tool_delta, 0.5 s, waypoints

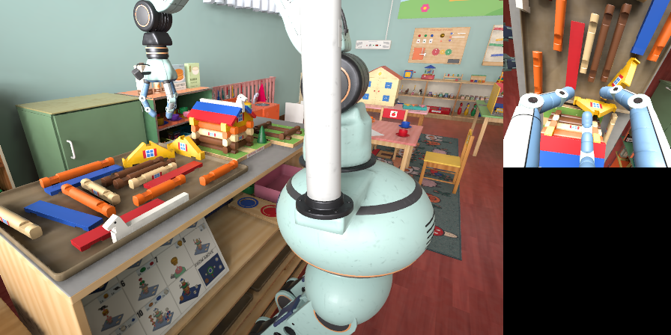R -259 184 843, 0 100 0, -63 0 77, 44, tips 0 -30 146, 26 15 147, -26 15 147. Base. Camera 1197, 0 40 92, 100 -1 0

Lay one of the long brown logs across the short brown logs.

R570502581500501467501i500500500m500501500 B500500500
